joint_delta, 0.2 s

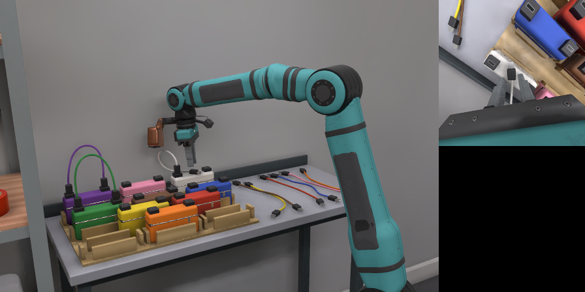R joints -4 12 90 -2 83 -28, 759 43 136, -8 -5 -100, -54 84 0, 27. Base. Camera -441 1145 645, 67 -69 -27, -72 -69 -3

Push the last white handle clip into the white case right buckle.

R498508512490502547500 B500500500
